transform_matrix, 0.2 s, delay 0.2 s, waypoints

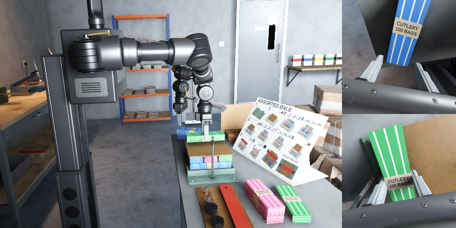R 497 37 130, 0 0 -100, 2 -100 0, 49. L 409 362 101, 0 0 -100, -37 -93 0, 67. Base. Camera 308 -1191 583, 3 96 -27, 100 -4 -3
right matrix: 1.000 0.020 0.003 0.497 0.020 -1.000 0.002 0.037 0.003 -0.002 -1.000 0.130; gripper: 0.049
left matrix: 0.928 -0.373 0.000 0.409 -0.373 -0.928 0.003 0.362 -0.001 -0.003 -1.000 0.101; gripper: 0.067
base: 0.000 0.000 0.000

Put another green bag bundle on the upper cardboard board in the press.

right matrix: 1.000 0.020 0.003 0.496 0.020 -1.000 0.002 0.037 0.003 -0.002 -1.000 0.117; gripper: 0.045
left matrix: 0.932 -0.363 0.001 0.409 -0.363 -0.932 0.003 0.362 0.000 -0.003 -1.000 0.101
base: 0.001 0.000 0.000
